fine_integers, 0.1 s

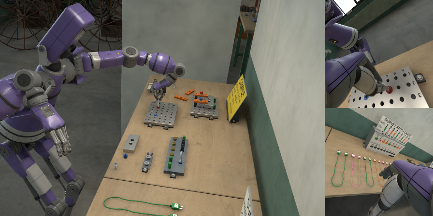R 375 -406 319, 0 0 -100, 92 -38 0, 96, tips 15 -12 123, 21 106 124, 4 106 125, -13 107 122. L 448 483 85, 0 0 -100, 92 40 0, 0, tips 16 -36 124, 16 -56 126, 7 -45 63, -10 -43 56. Base. Camera 939 -1139 954, -24 84 -48, 95 31 7
37478,-40623,31852,-26103,-17451,-63,9600,1495,-1205,12306,2110,10565,12424,396,10633,12532,-1253,10669,12163,44784,48286,8535,-17157,-26297,-44,0,1556,-3628,12421,1603,-5580,12564,653,-4468,6265,-1006,-4277,5583,0,0,0

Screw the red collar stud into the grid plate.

37495,-40631,31838,-26102,-17447,-62,9600,1492,-1200,12307,2112,10562,12425,393,10631,12533,-1256,10666,12164,44859,48228,8541,-16342,-26813,-43,0,1561,-3723,12423,1705,-5579,12569,650,-4471,6259,-1006,-4295,5602,4,-5,-1
